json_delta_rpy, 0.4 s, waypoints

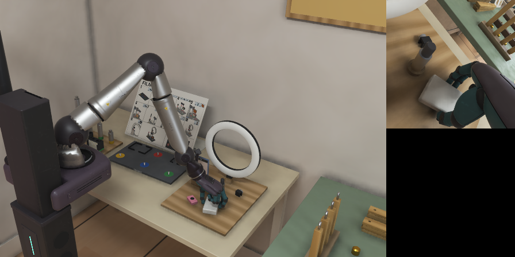R 404 -364 774, 0 0 -100, 36 -93 0, 53, tips 15 11 125, 23 79 126, 6 78 126, -10 40 66, -21 39 60. Base. Camera -679 -1016 1781, 72 50 -47, 58 -81 2

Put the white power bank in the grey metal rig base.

{"arm": {"position": {"x": -0.3, "y": -0.3, "z": 0.7}, "grip": 0.37, "thumb": {"thumb_x": 0.5, "thumb_y": 15.6, "thumb_z": -2.0}, "index": {"index_x": -0.4, "index_y": -7.6, "index_z": -1.4}, "middle": {"middle_x": 0.3, "middle_y": -7.9, "middle_z": -2.5}, "ring": {"ring_x": 0.0, "ring_y": 0.0, "ring_z": -2.5}, "little": {"little_x": 0.5, "little_y": 0.0, "little_z": -2.5}}, "base": {"forward": -0.4, "left": -0.1, "turn_left": 0.0}}
